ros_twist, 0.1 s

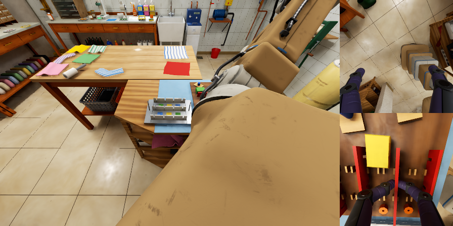R 16 -628 55, 0 0 -100, -50 87 0, 0, tips 0 -8 145, 0 8 146. L 330 335 340, 0 0 -100, 0 -100 0, 126, tips 0 75 146, 0 -74 147. Base. Head -60 50. Camera 53 -69 564, 32 -55 -77, -87 -50 0

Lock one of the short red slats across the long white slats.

right_twist: {linear: {x: 0.007, y: 0.004, z: 0.168}, angular: {x: 0.00, y: 0.00, z: 0.00}}
right_gripper: {position: 0.000}
right_thumb: {thumb_x: 0.000, thumb_y: 0.000, thumb_z: 0.000}
right_index: {index_x: 0.000, index_y: 0.000, index_z: 0.000}
left_twist: {linear: {x: 0.000, y: 0.000, z: 0.000}, angular: {x: 0.00, y: 0.00, z: 0.00}}
left_gripper: {position: 0.126}
left_thumb: {thumb_x: 0.000, thumb_y: 0.000, thumb_z: 0.000}
left_index: {index_x: 0.000, index_y: 0.000, index_z: 0.000}
cmd_vel: {linear: {x: 0.000, y: 0.000}, angular: {z: 0.00}}
head: {pan: 0.00, tilt: 0.00}
